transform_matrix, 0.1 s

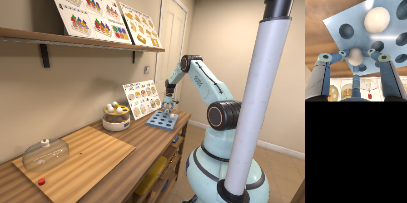R 429 -450 50, 1 -1 -100, 64 77 0, 36, tips 0 -27 147, 21 12 147, -23 14 146. Base. Camera 21 619 540, 43 -83 -34, -87 -49 8
matrix: -0.768 0.640 0.007 0.429 0.640 0.768 -0.009 -0.450 -0.011 -0.002 -1.000 0.050; gripper: 0.036; thumb: 0.000 -0.027 0.147; index: 0.021 0.012 0.147; middle: -0.023 0.014 0.146
base: 0.000 0.000 0.000

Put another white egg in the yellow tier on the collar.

matrix: -0.769 0.640 0.007 0.429 0.640 0.769 -0.009 -0.450 -0.011 -0.002 -1.000 0.064; gripper: 0.021; thumb: 0.000 -0.018 0.144; index: 0.013 0.007 0.143; middle: -0.014 0.008 0.143
